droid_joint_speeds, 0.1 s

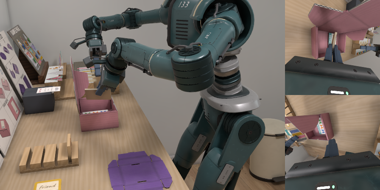R joints 77 59 -79 113 -77 69 -133, 417 -155 132, -1 50 -86, 4 -86 -50, 0. L joints 68 57 -77 129 -116 51 73, 421 85 131, 38 -57 -73, -15 -82 56, 5. Torso joints 414. Base. Camera 441 1186 451, -14 -94 -30, -99 16 -5

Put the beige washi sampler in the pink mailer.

[0.00, 0.00, 0.00, 0.01, -0.01, 0.00, 0.02, 1.00, -0.10, -0.18, 0.02, 0.01, -0.35, 0.13, 0.51, 1.00, 0.001, 0.000, 0.000, 0.00]
